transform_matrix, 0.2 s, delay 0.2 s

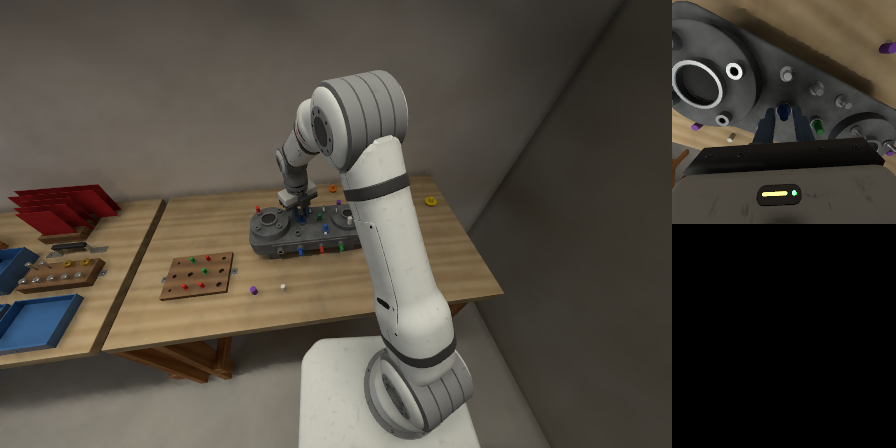R 547 234 135, 0 0 -100, 57 -82 0, 25. Base. Head -3 49. Camera 1 146 725, 65 -3 -76, -5 -100 0
matrix: 0.820 0.573 -0.001 0.547 0.573 -0.820 -0.002 0.234 -0.002 0.001 -1.000 0.135; gripper: 0.025
base: 0.000 0.000 0.000
head: -0.051 0.862

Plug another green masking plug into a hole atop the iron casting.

matrix: 0.820 0.573 -0.001 0.543 0.573 -0.820 -0.002 0.250 -0.002 0.001 -1.000 0.169
